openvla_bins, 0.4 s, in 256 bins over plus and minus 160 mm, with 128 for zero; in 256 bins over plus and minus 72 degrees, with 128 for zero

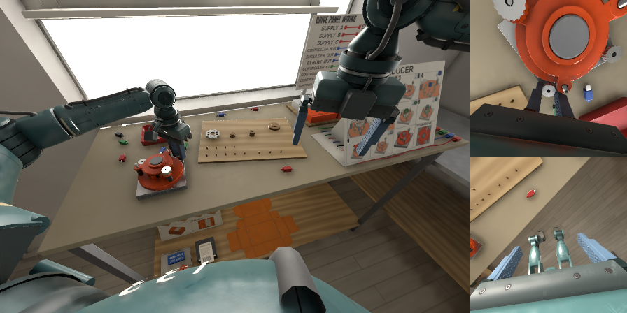R 181 -27 331, 0 73 68, 97 18 -19, 110. L -191 -9 580, 0 73 68, -88 -33 35, 23. Base. Camera 426, 0 -73 -68

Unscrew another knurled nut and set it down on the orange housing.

128 128 128 128 128 128 255 128 129 129 128 128 128 79 128 128 128
